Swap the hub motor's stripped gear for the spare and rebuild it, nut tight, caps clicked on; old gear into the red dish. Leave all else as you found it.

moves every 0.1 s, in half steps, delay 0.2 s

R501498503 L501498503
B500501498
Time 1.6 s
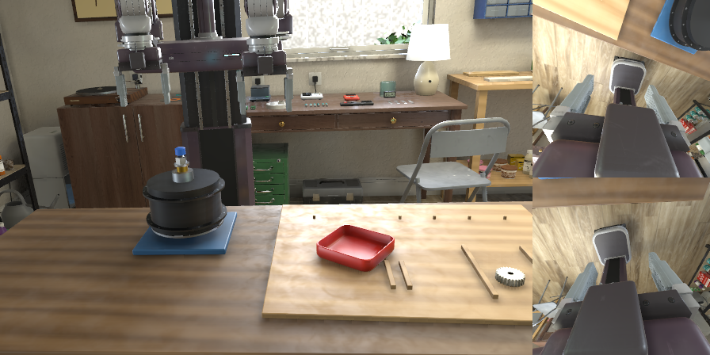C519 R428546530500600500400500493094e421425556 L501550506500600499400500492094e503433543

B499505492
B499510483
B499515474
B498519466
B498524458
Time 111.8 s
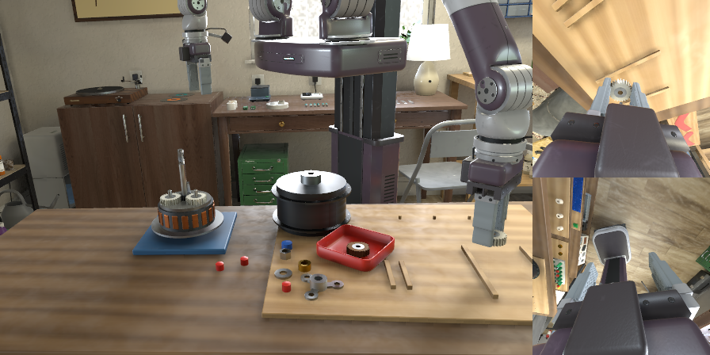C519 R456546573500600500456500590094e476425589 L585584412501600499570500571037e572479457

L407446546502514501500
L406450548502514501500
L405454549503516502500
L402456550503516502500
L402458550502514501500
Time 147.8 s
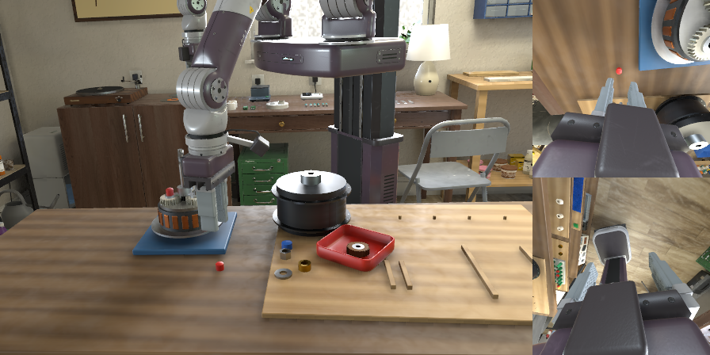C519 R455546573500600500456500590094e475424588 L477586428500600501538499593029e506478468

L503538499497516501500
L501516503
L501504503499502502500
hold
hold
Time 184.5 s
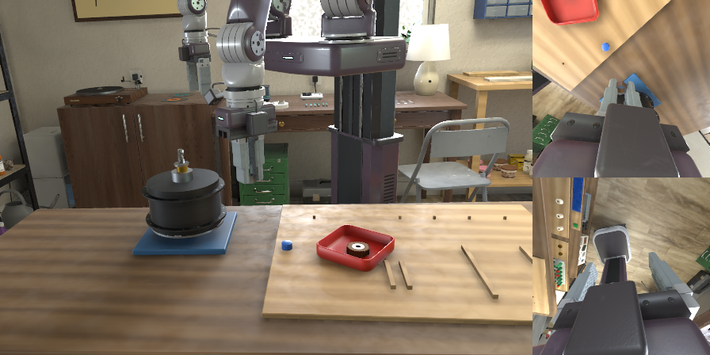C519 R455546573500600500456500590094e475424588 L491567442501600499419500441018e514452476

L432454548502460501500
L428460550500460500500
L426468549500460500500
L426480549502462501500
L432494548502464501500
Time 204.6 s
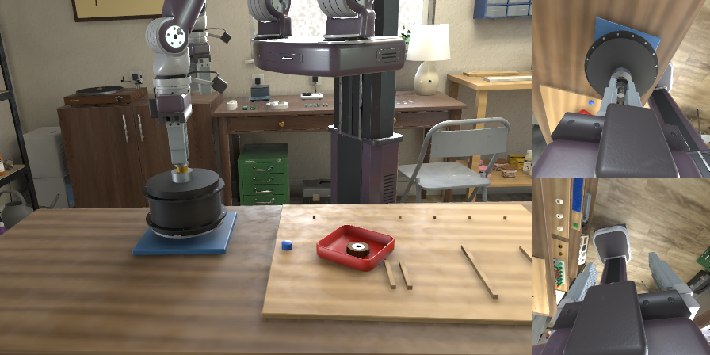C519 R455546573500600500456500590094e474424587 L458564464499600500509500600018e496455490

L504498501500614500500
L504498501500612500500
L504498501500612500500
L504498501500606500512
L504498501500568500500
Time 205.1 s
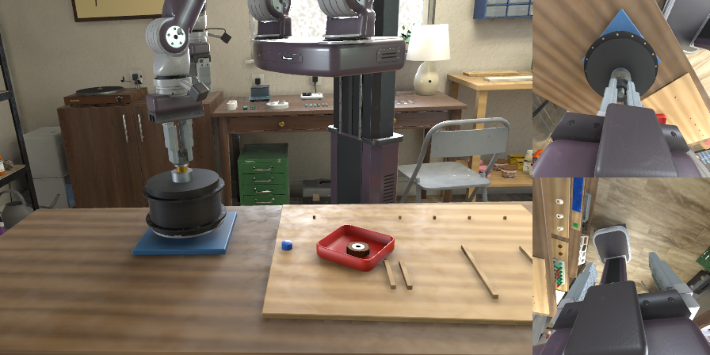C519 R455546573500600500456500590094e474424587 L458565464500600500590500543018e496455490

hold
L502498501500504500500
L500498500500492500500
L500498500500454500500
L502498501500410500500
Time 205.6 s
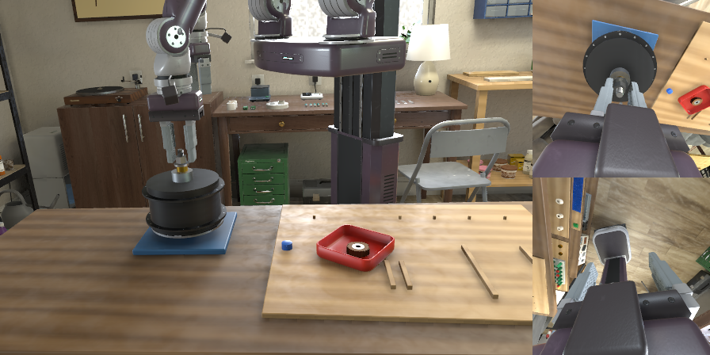C519 R456546573500600500456500590094e474424587 L458565464500600500600500493030e496455490

L501498503500390500500
L502498501500388500500
L502498501498388499500
L502498501498386499500
L501498503500386500500
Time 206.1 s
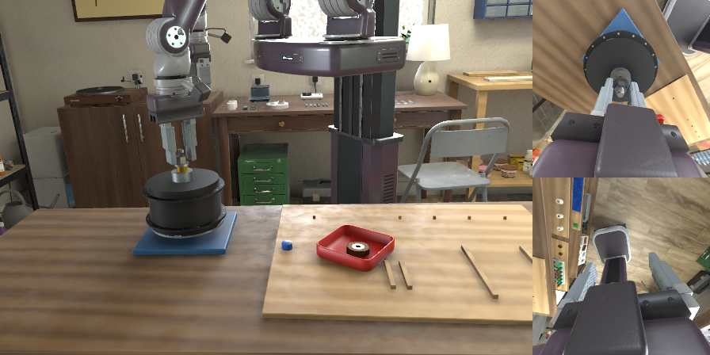C519 R455546573500600500456500590094e474424587 L458565464499600501578500563030e496455490

L502498501500388500500
L502498501500388500500
L502498501500386500500
L502498501500386500500
L502498501501388498500
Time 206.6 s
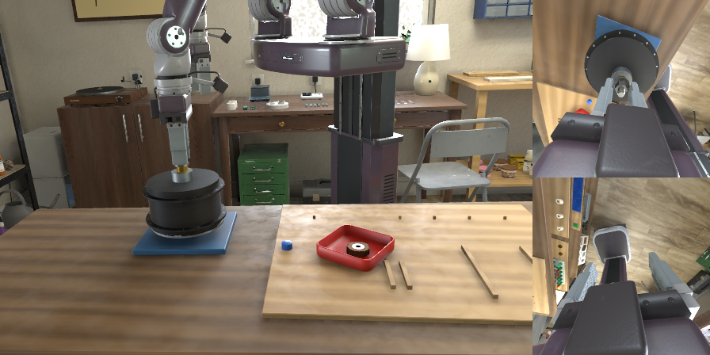C519 R455546573500600500456500590094e474424587 L458565464499600500485500599030e496455490

L502498501500388500500
L502498501500388500500
L502498504500386500500
L502498504498386499500
L502498501498388499500
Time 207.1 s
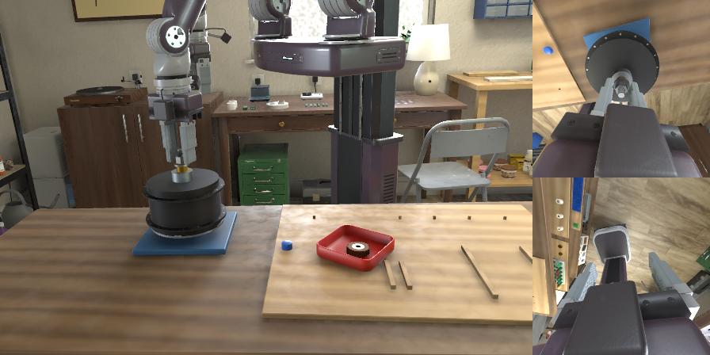C519 R455546573500600500456500590094e474424587 L458565464500600500407500536030e496455490

L502498501500388500500
L502498501500388500500
L503498502500394500500
L502498501500434500500
L502498501500476500500
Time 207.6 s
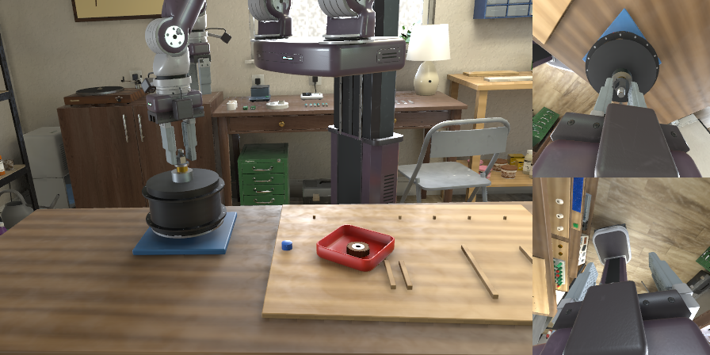C519 R455546573500600500456500590094e474424587 L458565464501600500422500437030e495455490

hold
L502498501500500500470
hold
hold
hold
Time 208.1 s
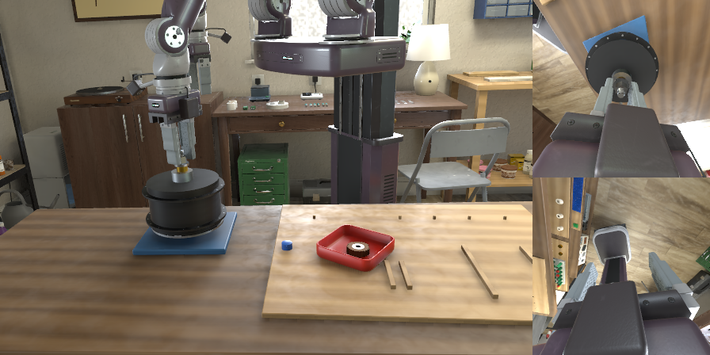C519 R455546573500600500456500590094e474424587 L458565464501600500444501417030e495455490

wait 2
L502498504499548502500
L502500504499594502500
L502500504500612500500
L502500504500614500500
L502498504500614500500
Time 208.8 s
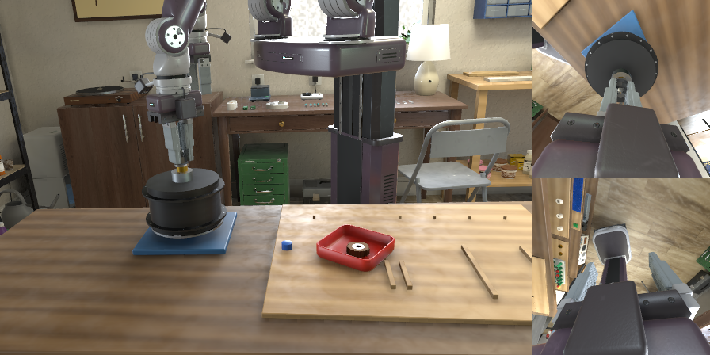C519 R455546573500600500456500590094e474424587 L458565463500600499420500440018e496454490

L502498504500614500500
L502498504502614501500
L504498505502614501500
L505498503500614500500
L505498503500614500500
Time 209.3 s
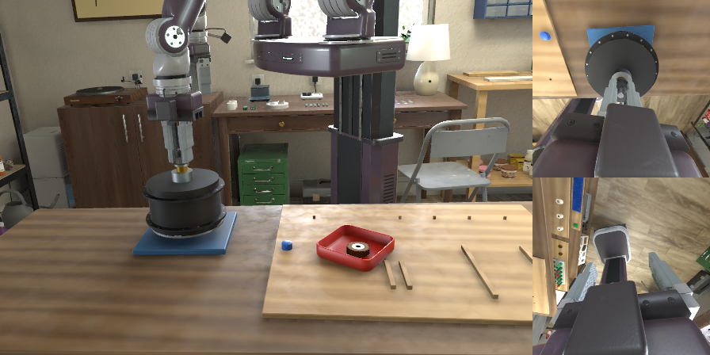C519 R455546573500600500456500590094e474424587 L458565463500600499408500539018e496454490

L505498503500614500500
L505498503500614500500
L505500503500612500500
L505500503500614500500
L505500503500614500500
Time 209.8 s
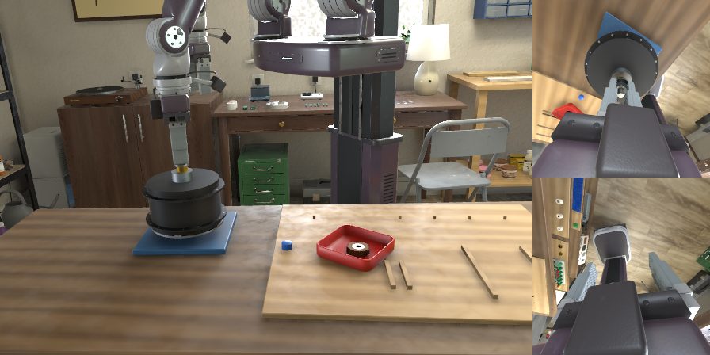C519 R455546573500600500456500590094e474424587 L458565464499600499488500599018e496454490

L506500502502614501500
L504500501502614501500
L504500501500614500500
L504500501500614500500
L504498501500606500512
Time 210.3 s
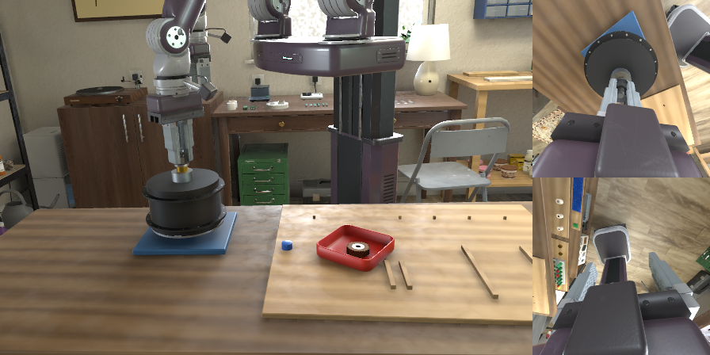C519 R455546573500600500456500590094e474424587 L458565464499600500580500560018e496454490

L504498501500568500500
hold
hold
L500498500500492500500
L500498500500454500500
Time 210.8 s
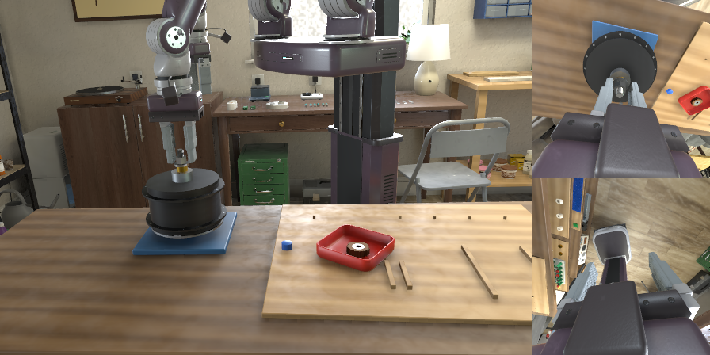C519 R455546573500600500456500590094e474424587 L458565464500600501600500493030e496455490

L502498501500412500500
Re497500498 L502498501498390499500e504506505
L501498503498386499500
L502498504500386500500
L503498502500388500500
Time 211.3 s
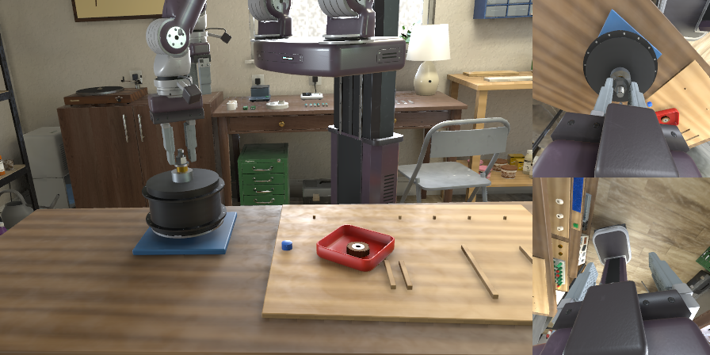C519 R455546573500600500456500590094e474424587 L458565464500600500589500545030e496455490

L502498501500388500500
L500498500500388500500
L502498501501388498500
L502498501501386498500
L502498501498386499500
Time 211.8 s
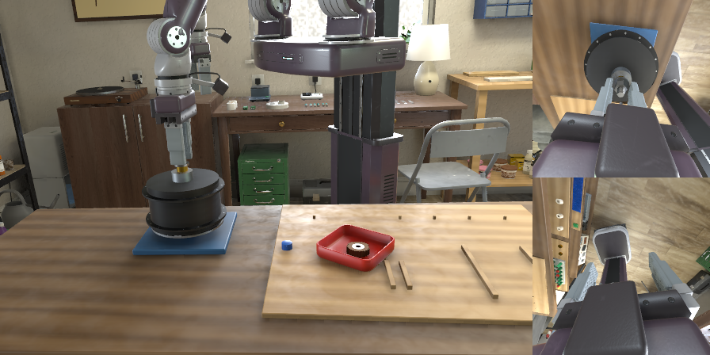C519 R455546573500600500456500590094e474423587 L458565464499600500505500600030e496455490

L502498501498388499500
L501498503500388500500
L501498503500388500500
L502498501500386500500
L502498501500386500500
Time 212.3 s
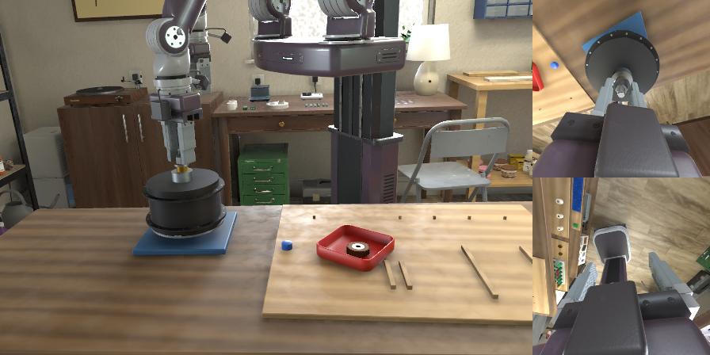C519 R455546573500600500456500590094e474423587 L458565464500600500416500555030e496455490

L502498501500388500500
L502498501498388499500
L502498501498388499500
L502498501500396500500
L502498501500434500500
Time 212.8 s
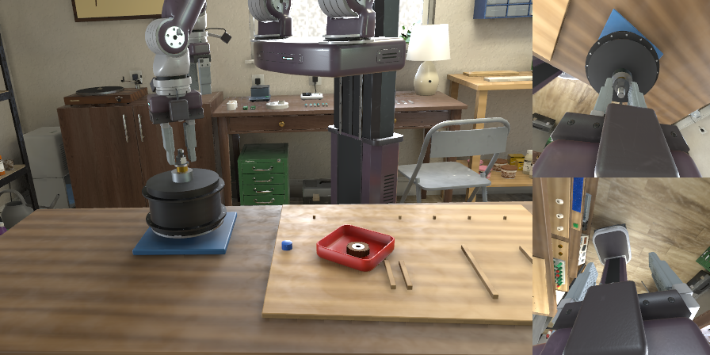C519 R455546573500600500456500590094e474423587 L458565464501600500411501455030e496455490

L502498501499474502500
hold
L502498504500502500470
hold
hold
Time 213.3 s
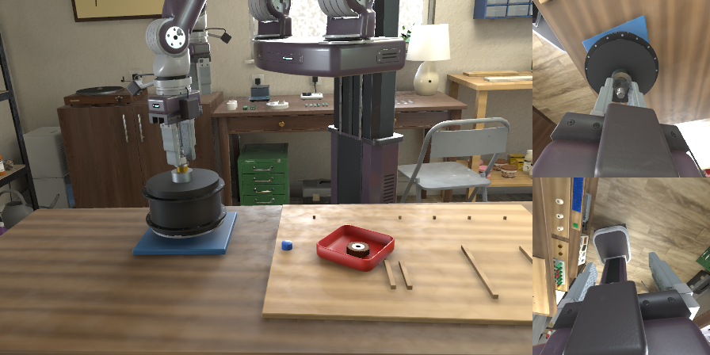C519 R455546573500600500456500590094e474423587 L458565464500600500445500417030e496455490

L503498502500500500500
hold
hold
L503498502500546500500
L503498502500592500500
L503498502500612500500
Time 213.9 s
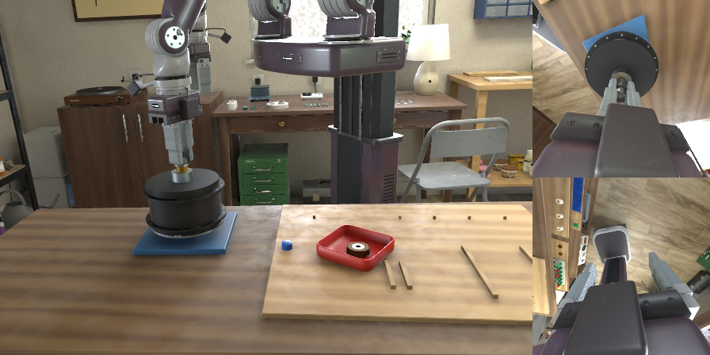C519 R455546573500600500456500590094e474423587 L458565464500600500441500419018e496455490

L502498504500614500500
L502498504500614500500
L503498502500614500500
L503498502500614500500
L503498502502614501500
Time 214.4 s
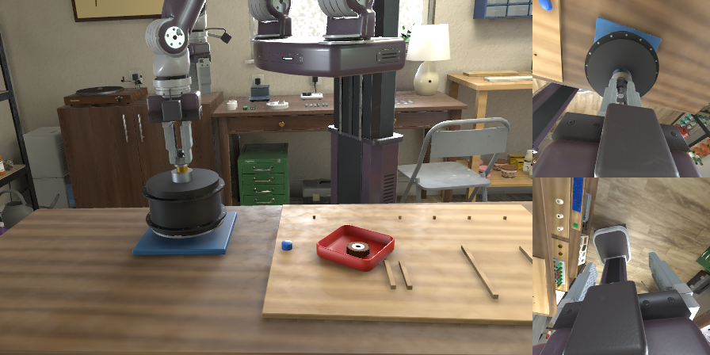C519 R455546573500600500456500590094e474423587 L458565463500600499400500508018e496455490

L503498502502616501500
L503498502500614500500
L505498503500614500500
L505498503500614500500
L505498503502614501500
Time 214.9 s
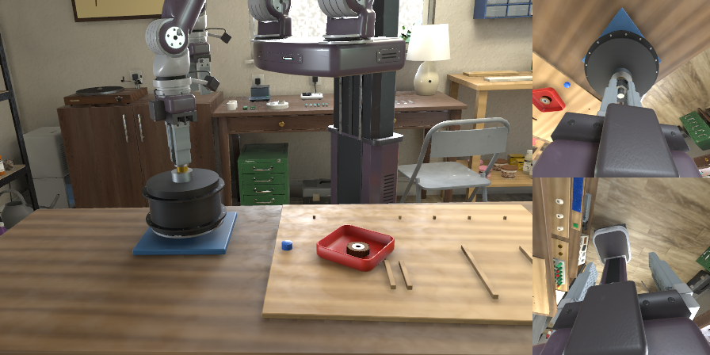C519 R455546573500600500456500590094e474423587 L458565464500600500457500590018e496455490

L503498502502614501500
L503498502500614500500
L503498502500612500500
L504498501502612501500
L504498501502612501500
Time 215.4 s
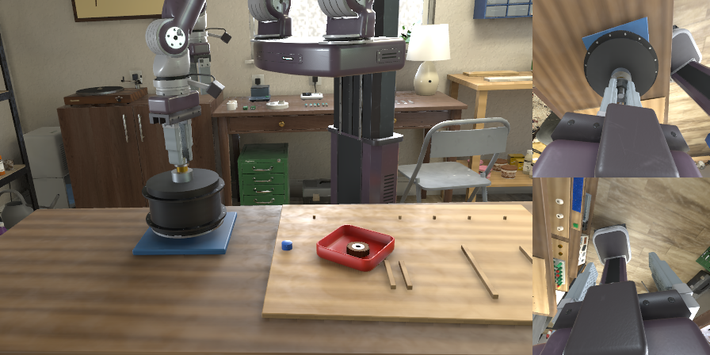C519 R455546573500600500456500590094e474423587 L458565464500600500557500582018e496455490

L504498501500612500500
L504498501500614500500
L504498501500614500500
L503498502500608500500
L503498502500570500500
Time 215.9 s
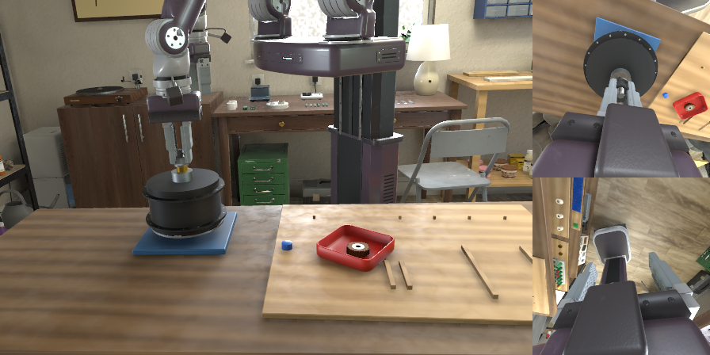C519 R455546573500600500456500590094e474423587 L458565464500600501600500493018e496455490

hold
L502498501500508500500
hold
hold
L502498501500502500514
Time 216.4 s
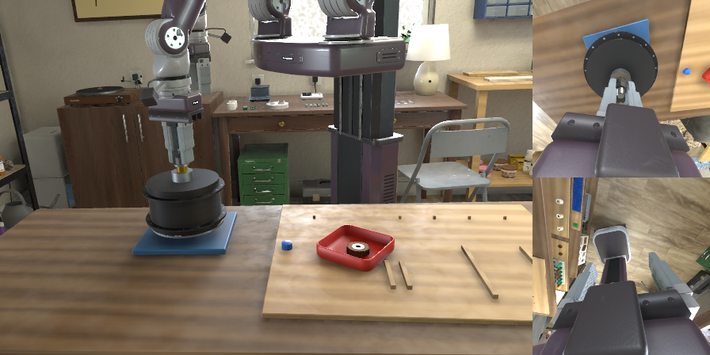C519 R455546573500600500456500590094e474423587 L458565464500600500589500454020e495455490

hold
hold
L502498501
L502496501
L502484501
L502468501
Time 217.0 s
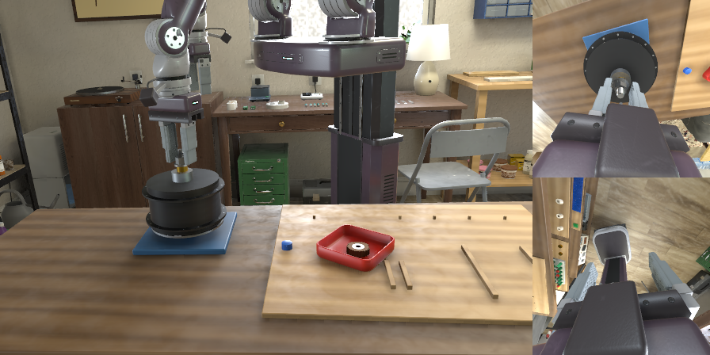C519 R455546573500600500456500590094e474423587 L458565464500600501588500453034e495455490

L504450501500496500500
L508440498500490500500
L523448491500480500500
L540468483500470500500
L552488480500464500500
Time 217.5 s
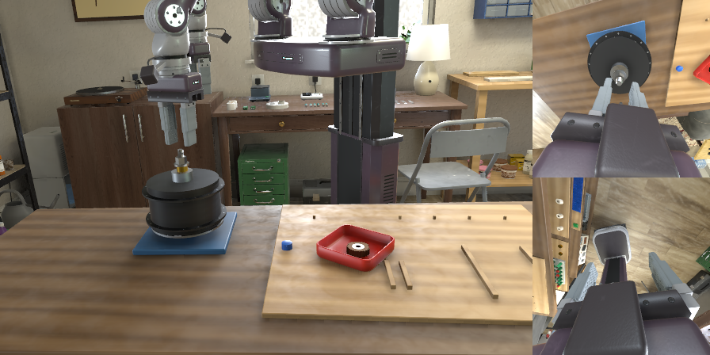C519 R455546573500600500456500590094e474423587 L459554463500600500591500458034e498448491

L556502477500462500500
L555510475501462498500
L554514476501462498500
L554518476498462499500
L555522479498464499500
